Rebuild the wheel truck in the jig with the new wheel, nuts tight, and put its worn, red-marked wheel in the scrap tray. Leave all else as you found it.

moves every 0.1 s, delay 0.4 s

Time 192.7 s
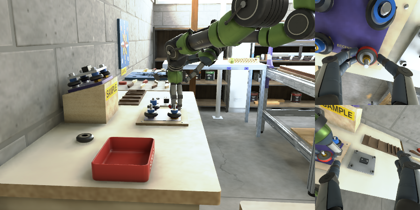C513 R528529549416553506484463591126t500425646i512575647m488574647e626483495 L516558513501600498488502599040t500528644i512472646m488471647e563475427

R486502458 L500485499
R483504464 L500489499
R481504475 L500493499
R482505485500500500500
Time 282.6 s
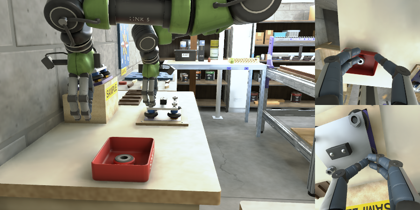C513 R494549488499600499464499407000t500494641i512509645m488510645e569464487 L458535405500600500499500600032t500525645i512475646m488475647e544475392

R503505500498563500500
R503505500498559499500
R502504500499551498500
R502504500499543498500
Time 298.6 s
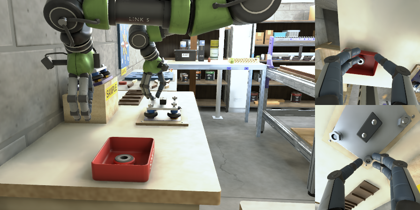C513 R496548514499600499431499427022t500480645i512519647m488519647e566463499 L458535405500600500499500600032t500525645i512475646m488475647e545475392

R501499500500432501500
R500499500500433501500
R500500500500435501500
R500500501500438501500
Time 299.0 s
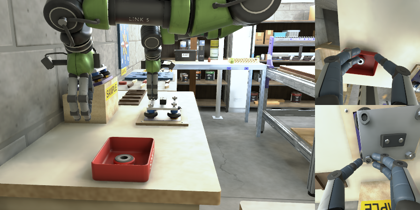C513 R495548514500600499503499400022t500480645i512519647m488519647e580472497 L458535405500600500499500600032t500525645i512475646m488475647e544475392

R500499501500448501500
R500499501500468502500
R500498501500485502500
hold
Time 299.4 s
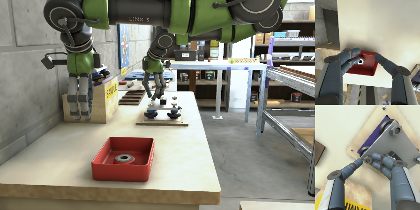C513 R495548514501600500573499432022t500480645i512519647m488519647e593478499 L458535405500600500499500600032t500525645i512475646m488475647e544475392

R502499500500499500500
hold
R501500500t500502500i500497500m500497500
R501502500500499500500t500504500i500495500m500495500
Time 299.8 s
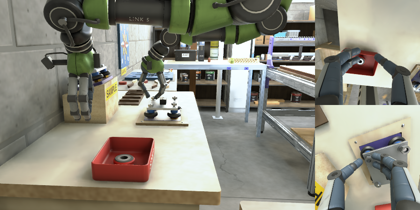C513 R495548514500600500596500471022t500480645i512519647m488519647e597479500 L458535405500600500499500600032t500525645i512475646m488475647e544475392

R501505500500497500500i500495500
R502505500t500504500i500495500m500495500
R502503501500499500500t500504500i500495500m500495500
R501500501500501500500t500504500i500500499
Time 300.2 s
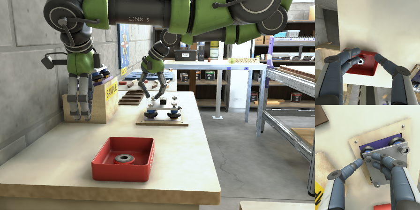C513 R495548514500600500596500472020t500481645i512518647m488518647e597479500 L458535405500600500499500600032t500525645i512475646m488475647e544475392

R501500501500505500500t500504498i500496498m500497498
R501500501500520500500t500510495i500491496m500493496
R502500501500538500500t500510495m500492496
R502499501500553500500t500509496
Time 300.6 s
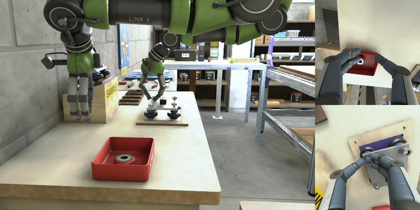C513 R495549514500600500597500475011t500485645i512514647m488513647e597479500 L458535405500600500499500600032t500525645i512475646m488475647e544475392

R502499501500562500500
R502499501501566500500t500510496
R502498501501568500500t500511496i500492497m500492497
R503498501501568500500t500510496m500493497
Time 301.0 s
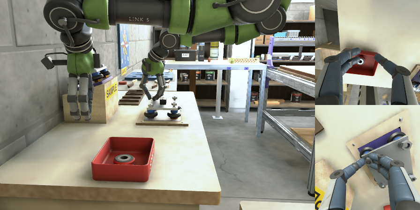C513 R495550514500600500587499450009t500486644i512512646m488512646e596479500 L458535405500600500499500600032t500525645i512475646m488475647e544475392

R503498501501568500500t500509497i500493498m500494498
R503498501501568500500
R503498500501568500500m500493498
R503498500500568500500t500509496i500492497
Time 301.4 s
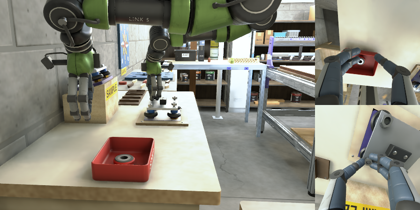C513 R495550514500600499528499404008t500487644i512512646m488511646e587475498 L458535405500600500499500600032t500525645i512475646m488475647e544475392

R503499500500568500500t500510496m500491497
R502498500500568499500t500511495i500491496m500491496
R503498500500568499500
R502498500500568499500t500513494i500490496m500490496
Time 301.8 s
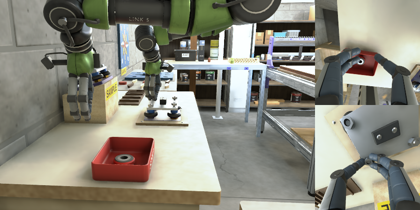C513 R496550514499600500451500413008t500487644i512512646m488512646e572467498 L458535405500600500499500600032t500525645i512475646m488475647e544475392

R502498500500568500500
R502498500500569500500
R502498500500569501500
R502498500499568501500
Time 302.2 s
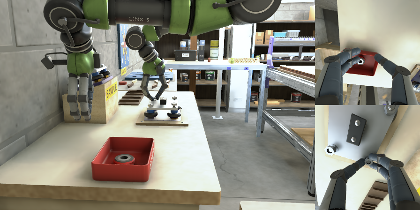C513 R496550514500600500404500474007t500487644i512511646m488511646e558456502 L458535405500600500499500600032t500525645i512475646m488475647e544475392

R501498500499568501500
R501498500499568501500
R500498500500569501500
R500498500500569501500
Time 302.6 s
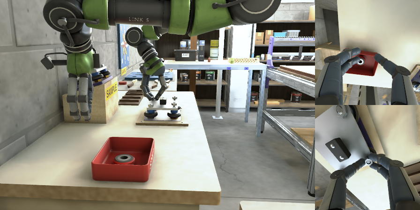C513 R496550513500600501414500551007t500487644i512511646m488511646e556453508 L458535405500600500499500600032t500525645i512475646m488475647e545475392

R500498500500569501500
R500498500500568502500
R500498501500568502500
R500498501500569502500m500489495
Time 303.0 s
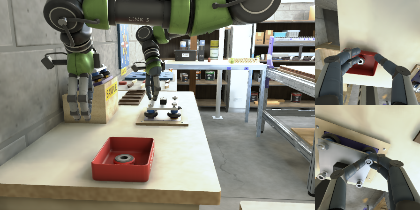C513 R496550513501600501476499597007t500487644i512511646m488511646e569464510 L458535405500600500499500600032t500525645i512475646m488475647e545475392

R500498501500569502500
R500498501501567502500
R500498501501564502500
R500498501501554502500
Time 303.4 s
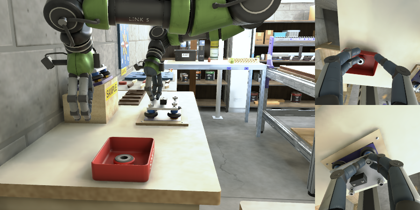C513 R495550513502600500552499585007t500487644i512511646m488511646e584474508 L458535405500600500499500600032t500525645i512475646m488475647e544475392

R500498501501535503500
hold
R500497500501505502500
hold
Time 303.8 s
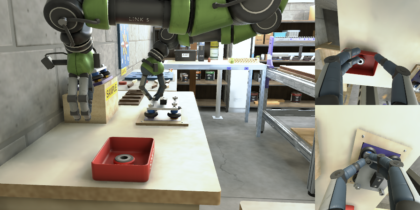C513 R495550514502600499597498525006t500487644i512511645m488511646e595478503 L458535405500600500499500600032t500525645i512475646m488475647e544475392

hold
Rt500511495i500492497m500491496
R501498500501499500500t500505499i500497499m500496499
R501497500500498500500t500499500i500501500m500501500
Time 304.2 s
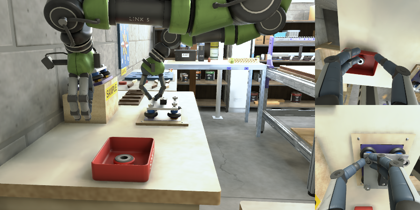C513 R495550514500600499600500503006t500487644i512511645m488511646e597479502 L458535405500600500499500600032t500525645i512475646m488475647e544475392

R501496500500494500500t500498500i500502500m500502500
R501495500500478500500t500497500i500503500m500503500
R502494500500460500500t500497499i500503499m500503499
R502495499500445500500
R501497499499437500500t500499500m500502500
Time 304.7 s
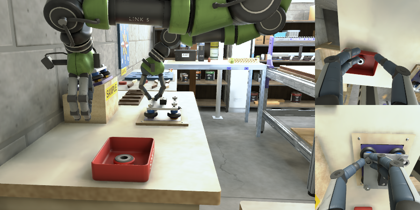C513 R495550514500600500600500505009t500486645i512513646m488512646e597479501 L458535405500600500499500600032t500525645i512475646m488475647e544475392

R501499499499433501500t500499501i500502501m500503501
R501499500499432501500t500498501i500503501m500503501
R501499500499431501500t500498501
R502498500499431500500t500498501
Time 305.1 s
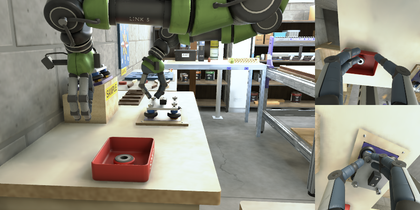C513 R495548513501600501588499548015t500483644i512515645m488515645e595478503 L458535405500600500499500600032t500525645i512475646m488475647e544475392

R502498499499432500500m500501500
R503498499499432499500
R503498500500432499500
R503498501500432499500
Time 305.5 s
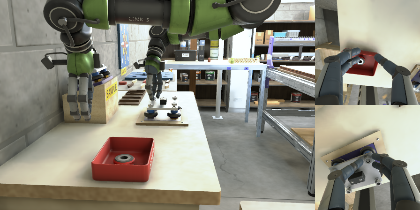C513 R495548513500600501527499596019t500481645i512518646m488518646e584474508 L458535405500600500499500600032t500525645i512475646m488475647e544475392

R503498501500432500500
R503498500500432500500
R503498500500431499500
R503498501500431499500
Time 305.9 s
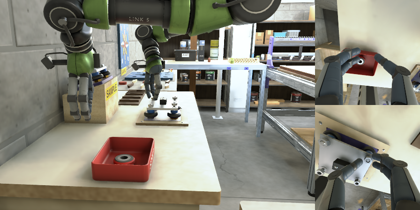C513 R496548513500600501450499586021t500480646i512518646m488519646e569464510 L458535405500600500499500600032t500525645i512475646m488475647e544475392

R502498501500431499500
R502499502500432500500
R502499502500432500500
R503499502500432500500
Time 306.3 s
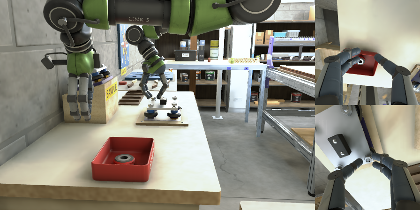C513 R496548514499600500403499524021t500480646i512518646m488519646e558455508 L458535405500600500499500600032t500525645i512475646m488475647e545475392

R502498501501432500500
R501499501501432500500
R501499501501432500500
R501499501501432500500
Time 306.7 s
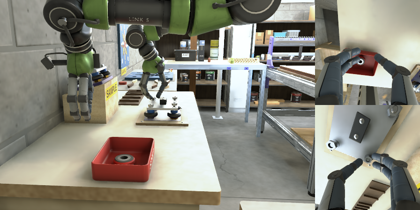C513 R496548514500600499415499447021t500480646i512518646m488519646e560458501 L458535405500600500499500600032t500525645i512475646m488475647e545475392

R501499501501432500500
R501499501500432501500
R501499501500447501500
R501499501501469501500
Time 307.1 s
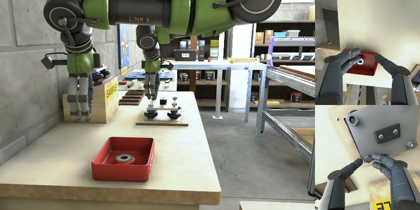C513 R495548514500600499479499402021t500480646i512518646m488519646e574468498 L458535405500600500499500600032t500525645i512475646m488475647e544475392

hold
hold
hold
hold
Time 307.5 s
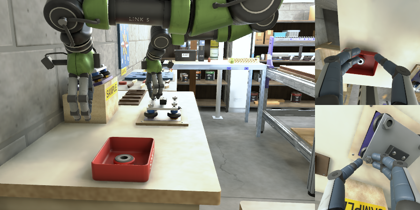C513 R495548514501600500548499412021t500480646i512518646m488519646e588476498 L458535405500600500499500600032t500525645i512475646m488475647e544475392

R501502500499495500500t500505500i500496500m500496500
R501504500499489500500
R501505500499484500500t500505500i500496500m500496500
R501502501500484501500t500505500i500496500m500496500
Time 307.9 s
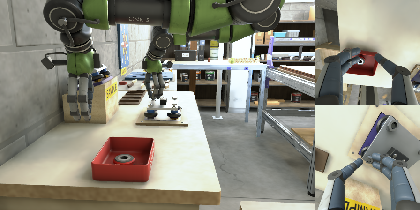C513 R495548514500600501553500415021t500480646i512518646m488519646e590477498 L458535405500600500499500600032t500525645i512475646m488475647e544475392

R501501501500489501500i500501500m500496500
Rt500502499i500499500m500499500
R501500500500500500500t500505497i500495498m500496498
R502500500500506500500t500510495i500491497m500492497
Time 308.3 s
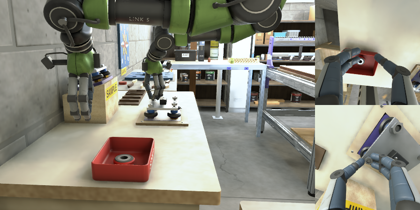C513 R495549514500600500563500422013t500485646i512515646m488515646e591477498 L458535405500600500499500600032t500525645i512475646m488475647e544475392

R502499500500524500500t500510495m500492497
R503499501499544500500t500509496
R503499501500559500500i500494498
R503499501500565500500t500510496m500493497
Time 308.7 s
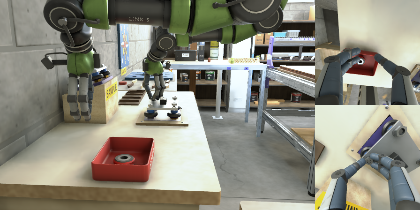C513 R495549514500600500568500426009t500488645i512514646m488514646e592478498 L458535405500600500499500600032t500525645i512475646m488475647e544475392

R503499500501566499500t500509497
R502499500501566499500
R502498500500566499500t500511495i500493497
R502498500500566500500t500513494i500492497m500492497
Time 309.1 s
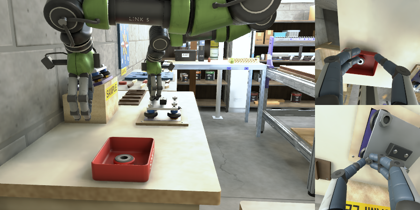C513 R495550514500600499525499403007t500488644i512512646m488512646e586475498 L458535405500600500499500600032t500525645i512475646m488475647e544475392

R502498499500566500500t500514494i500491497m500491497
R502498499500566499500i500491496
R501498499500566499500
R501498499499566500500
